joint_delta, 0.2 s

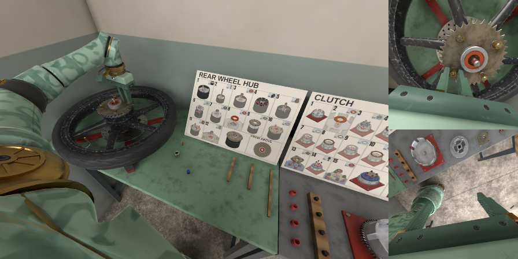R joints 30 137 -22 114 161 -94 29, 313 -477 341, 1 1 -100, 1 -100 -1, 110. L joints 61 79 -41 76 -142 122 139, 433 605 167, 0 1 -100, -13 99 1, 19. Torso joints 291. Base. Head 35 45. Camera 151 47 529, 58 41 -71, 57 -82 0

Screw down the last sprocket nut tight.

R500500500500500500500500 L488495519497488511648488 E499500
